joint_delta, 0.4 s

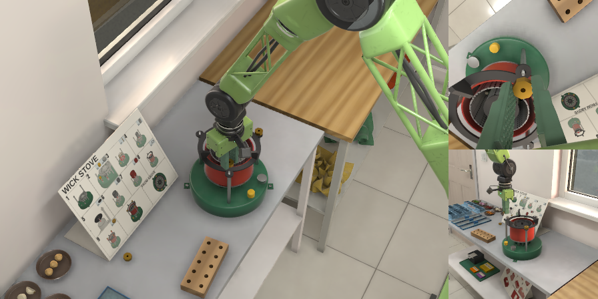R joints 1 37 116 0 27 -163, 761 -14 203, 0 0 -100, 31 95 0, 20. Torso joints 609. Base. Camera 246 886 1445, 33 -57 -75, -86 -51 0

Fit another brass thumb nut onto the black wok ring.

R500510504500487502489 B500500500
